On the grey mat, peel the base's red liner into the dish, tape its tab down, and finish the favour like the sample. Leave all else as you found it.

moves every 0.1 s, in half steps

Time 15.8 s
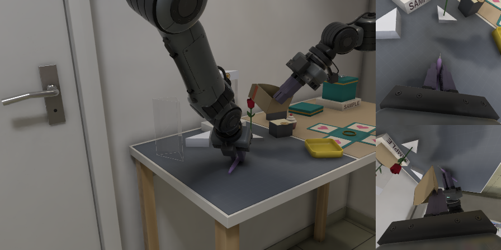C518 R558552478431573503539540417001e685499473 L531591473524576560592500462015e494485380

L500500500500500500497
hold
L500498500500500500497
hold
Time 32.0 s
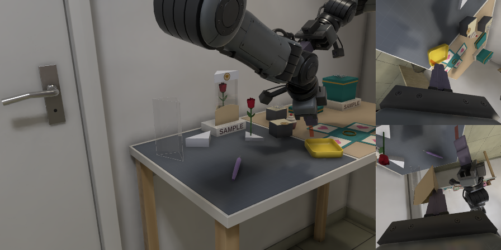C518 R567528481430557457551498414000e688489496 L579566462533578552520440577000e508491367

L570550511476456521500
L552532553480460518500
L531518583484464518500
L515518589488470515500
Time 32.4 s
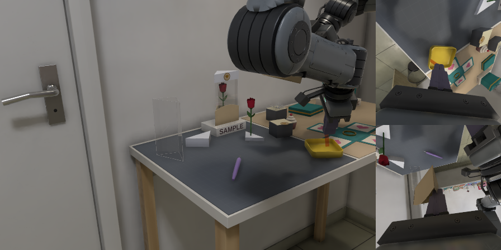C518 R567528481430557457551498414000e688489496 L591574471506589545502455589000e532504380

L510526575493478511500
L504536542496488504500
L499540514
L498528500
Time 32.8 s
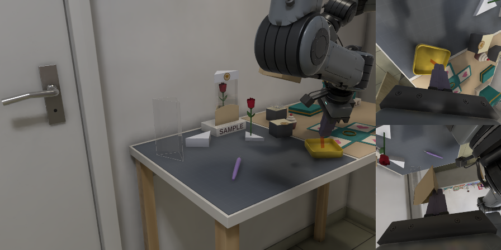C518 R567528481430557457551498414000e688489496 L593581482498591542494458591000e542506391

hold
hold
hold
L500500498500500500530
hold
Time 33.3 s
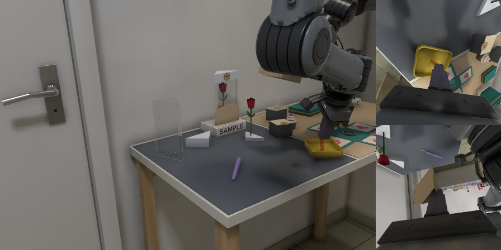C518 R567528481430557457551498414000e688489496 L593582481498591542494458590000e543506391

hold
hold
hold
hold
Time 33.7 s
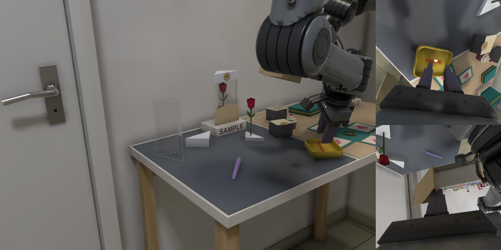C518 R567528481430557457551498414000e688489496 L593582481498591542494458590030e543506391

R504502502 L500496498
R519516512 L499476488
R535532525 L493456475502500498500
R539534524 L470458459507494487500
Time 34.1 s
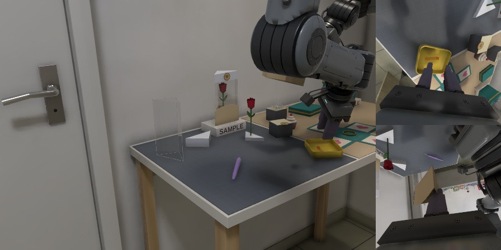C518 R571532484430557457551498414000e691488495 L592577479498590543494457590030e539506388

R530528521 L442470448514488476500
R515516510 L424480448519484466500
R504506504 L419482458520482458500
L424470482519484452500
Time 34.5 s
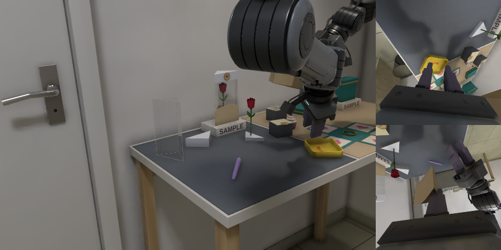C518 R576536487430557457551498414000e695486495 L577571469514583554473451583030e527499364

L432454505519484448500
L447442528514486446500
L458436541513488446500
L461432548511490447500
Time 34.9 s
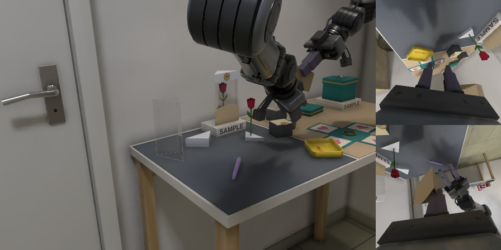C518 R575536487430557457551498414000e695486495 L565559473537566565446458573030e515491358

L461430550509490447500
L459428555507492447500
L462426556507496449500
L464430556505498455500
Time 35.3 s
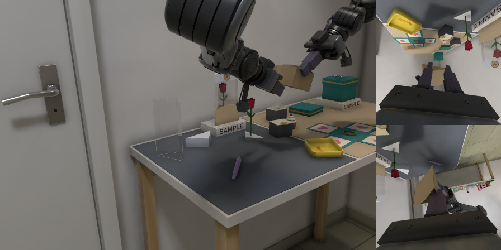C518 R576536487430557457551498414000e695486495 L556543485555544571429480568030e508490364

L473440553502500466500
L495466545500500482500
L514490535501500494500
L518502518500500498500
